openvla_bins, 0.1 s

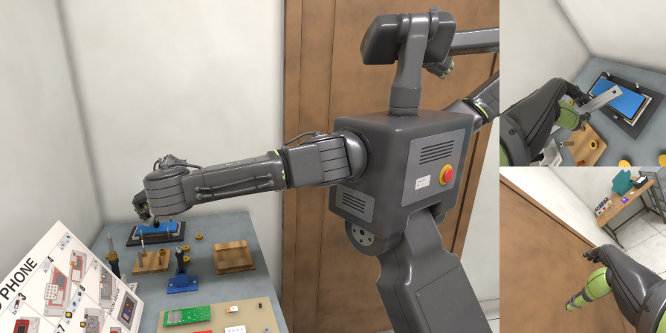R 584 -348 976, 8 -18 98, 98 20 -4, 96, tips 15 -12 123, 21 106 124, 4 106 125, -13 107 122, -28 104 102. L -327 170 987, 0 94 35, 96 10 -27, 16, tips 14 -32 124, 23 -63 125, 7 -63 125, -10 -43 56, -22 -42 51. Base. Camera 578, -2 -95 -32

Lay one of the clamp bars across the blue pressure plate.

128 128 128 128 128 128 255 128 128 128 128 128 128 128 128 128 128 128 128 128 128 128 117 129 137 128 104 119 5 128 128 128 128 128 128 128 128 128 128 128 128 128 128 128 128 128 128
